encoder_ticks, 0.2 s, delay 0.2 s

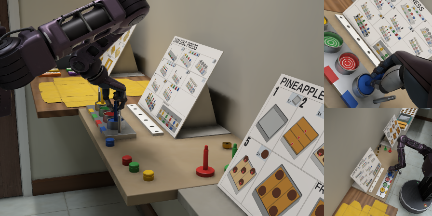R joints 117 20 -130 124 56 -72 128, 474 -57 82, 7 -2 -100, 96 -26 8, 3, tips 12 30 104, 20 44 105, 5 48 105, -8 36 47, -18 35 43. Torso joints 578. Base. Camera -443 -1050 463, 73 63 -27, 66 -75 1
3383,2279,567,3461,2683,1227,3501,3,12,30,104,20,44,105,5,48,105,-8,36,47,-18,35,43,578,0,0,2048

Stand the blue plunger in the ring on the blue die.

3398,2286,576,3459,2711,1234,3479,23,12,19,104,21,59,106,5,60,105,-8,36,48,-18,35,44,578,0,0,2048
